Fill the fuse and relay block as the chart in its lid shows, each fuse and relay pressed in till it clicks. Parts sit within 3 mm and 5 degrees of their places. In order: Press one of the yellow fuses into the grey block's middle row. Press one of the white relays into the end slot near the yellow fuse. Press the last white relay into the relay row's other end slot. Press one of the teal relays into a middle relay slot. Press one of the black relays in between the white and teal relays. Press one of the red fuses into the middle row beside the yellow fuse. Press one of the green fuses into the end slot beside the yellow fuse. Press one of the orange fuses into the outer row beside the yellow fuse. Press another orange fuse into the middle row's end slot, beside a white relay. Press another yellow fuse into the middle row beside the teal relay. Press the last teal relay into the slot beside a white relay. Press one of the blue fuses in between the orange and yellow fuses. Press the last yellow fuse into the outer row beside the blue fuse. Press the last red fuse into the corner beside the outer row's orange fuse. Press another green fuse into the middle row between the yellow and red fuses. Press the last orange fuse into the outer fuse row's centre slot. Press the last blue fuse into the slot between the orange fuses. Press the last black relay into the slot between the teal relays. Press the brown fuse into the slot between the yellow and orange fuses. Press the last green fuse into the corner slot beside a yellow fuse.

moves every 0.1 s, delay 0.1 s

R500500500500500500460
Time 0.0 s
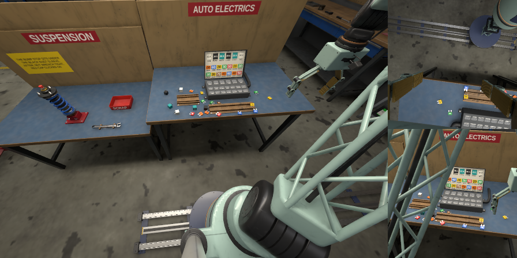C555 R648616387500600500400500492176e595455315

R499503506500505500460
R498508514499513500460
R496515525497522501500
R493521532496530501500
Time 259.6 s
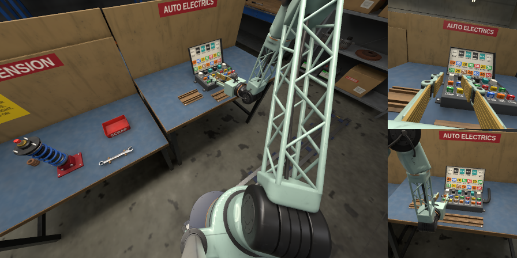C555 R542644472448518583585500553060e581513386

R509496486
hold
R499501501
hold
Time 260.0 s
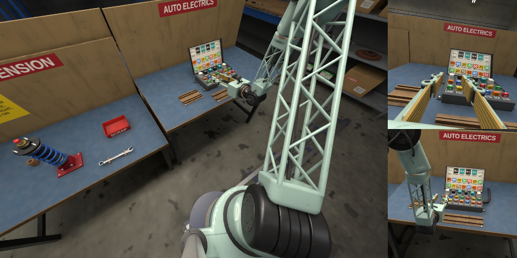C555 R545643467447518583584500554060e586510383

hold
hold
hold
hold
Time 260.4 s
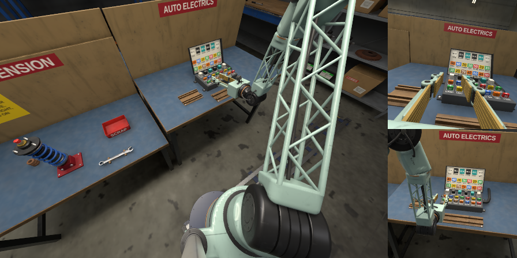C555 R545643467447517583584500554060e586511384

hold
hold
hold
hold
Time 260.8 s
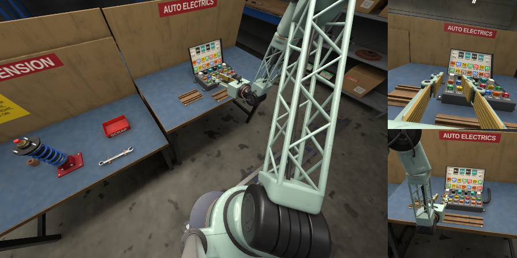C555 R545643467447517583584500554060e586511384

done
